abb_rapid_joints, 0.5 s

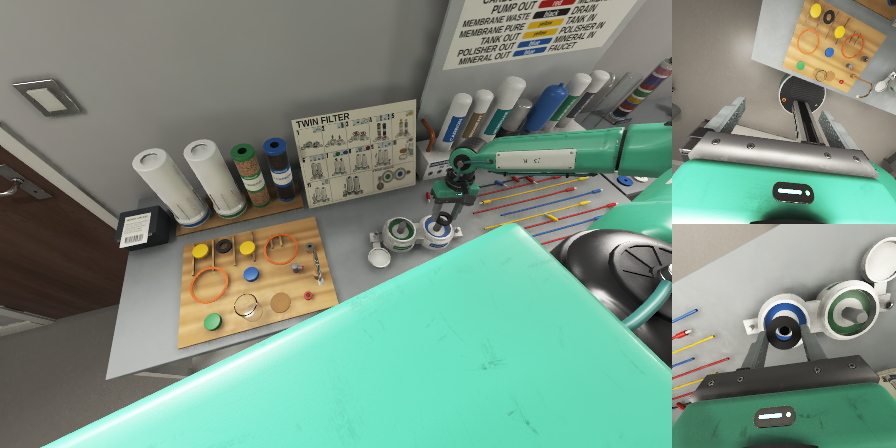R joints 85 86 -119 108 -94 66 -136, 377 -519 114, -16 6 -98, 37 93 -1, 48. L joints -10 129 33 123 132 -84 46, 403 297 549, 0 0 -100, 0 -100 0, 110. Torso joints 831. Base. Head -25 57. Camera 117 -31 749, 49 -24 -84, -43 -90 0
T_ROB_R: MoveAbsJ [85.1,85.6,-118.5,107.6,-94.1,65.6,-136.2], vmax, fine, tool0;
T_ROB_R: g_MoveTo 48.3;
T_ROB_L: MoveAbsJ [-10.1,129.2,33.4,123.0,132.4,-83.7,46.0], vmax, fine, tool0;
T_ROB_L: g_MoveTo 110.0;
Set_torso [830.9];
Set_base [0.0,0.0,0.0];
Set_head [-25.5,56.7];

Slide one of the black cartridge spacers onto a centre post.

T_ROB_R: MoveAbsJ [84.2,85.0,-118.8,106.9,-94.2,64.5,-136.3], vmax, fine, tool0;
T_ROB_R: g_MoveTo 38.5;
T_ROB_L: MoveAbsJ [-10.1,129.1,33.4,123.0,132.4,-83.7,46.0], vmax, fine, tool0;
Set_base [0.1,0.0,0.0];
Set_head [-25.4,56.6];
